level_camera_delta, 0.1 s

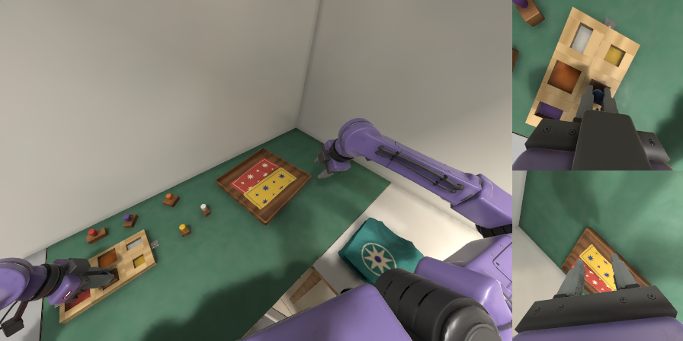R 234 434 435, -8 91 40, 9 41 -91, 49. L -443 572 126, 20 94 27, 81 0 -59, 19. Base. Camera 619, 0 72 70, 100 0 0

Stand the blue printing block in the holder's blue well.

R500500500500500500500 L500501500500500500513 B500500500
